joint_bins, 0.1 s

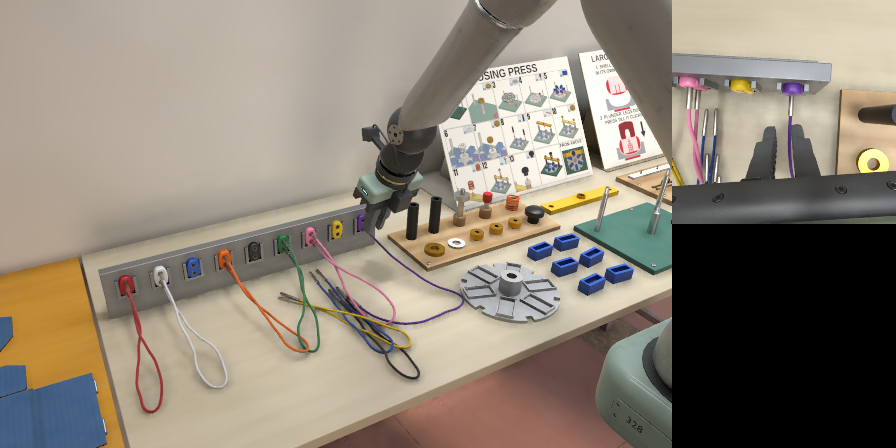R joints 71 35 -5 110 3 13 4, 178 -553 87, 6 -37 -93, -99 -15 0, 15. Torso joints 529. Camera 663 232 606, -40 -77 -49, -89 46 0

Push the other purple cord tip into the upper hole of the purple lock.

143 124 145 136 123 125 109 34 128
